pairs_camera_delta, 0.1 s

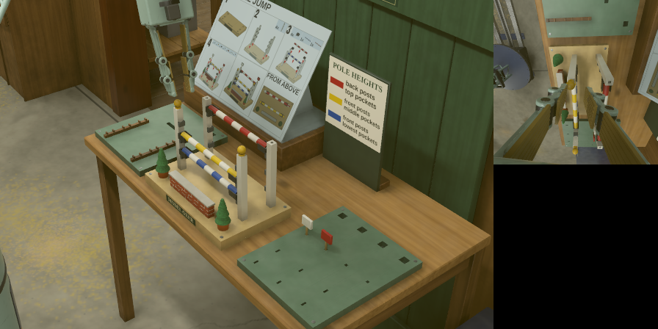R -172 -205 1863, 16 94 29, 89 -27 37, 36. Camera 1938, -1 -83 -56

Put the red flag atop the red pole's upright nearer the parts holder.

position x=+37 y=+8 z=-3 rotation rx=+0.4 ry=-9.8 rz=-6.0 grip=-6
